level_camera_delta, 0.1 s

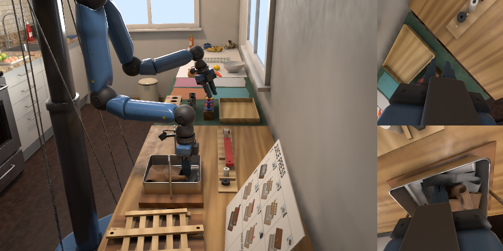R -23 645 1073, 1 100 3, -19 3 -98, 2. L 106 537 1650, 34 94 -1, -83 29 -47, 23. Base. Camera 709, -1 40 92, 100 3 0

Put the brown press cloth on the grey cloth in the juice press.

R501501511498498501498 L500500500 B500500500
